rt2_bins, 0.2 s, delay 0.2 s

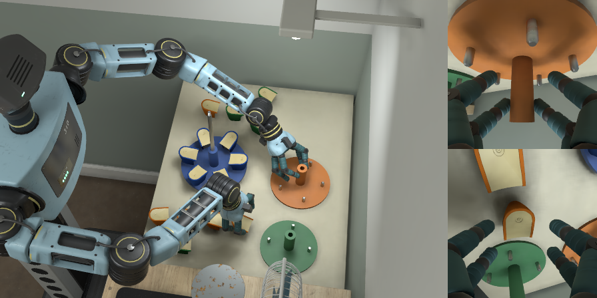R 548 38 81, 18 15 -97, 19 96 18, 60, tips 19 -38 131, 19 38 131, -19 38 131, -19 -39 131. L 690 229 59, 59 -39 -71, 56 83 0, 55, tips 18 36 131, 19 -36 131, -19 -20 130, -19 19 129. Base. Camera 671 -664 1537, -12 53 -84, 99 16 -4

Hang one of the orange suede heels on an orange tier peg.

0 128 128 128 128 128 128 117 128 128 128 128 128 128 128 128 128 128 128 128 128 128 131 128 128 128 128 128 128 128 128 128 128 128 128 128 128 128 128 128 128 128
